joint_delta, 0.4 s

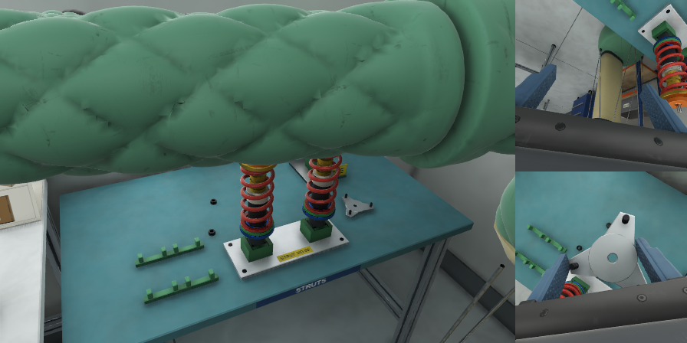R joints 88 1 -104 92 -117 55 51, 711 357 312, 32 39 -86, 77 -63 0, 85. L joints 106 86 -114 102 110 -103 46, 546 640 384, -44 -25 -86, 50 -87 0, 110. Torso joints 815. Camera -136 605 744, 79 -27 -55, -31 -95 2

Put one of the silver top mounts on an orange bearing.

R531482529586475597651490 L496499497499498507498500 T507
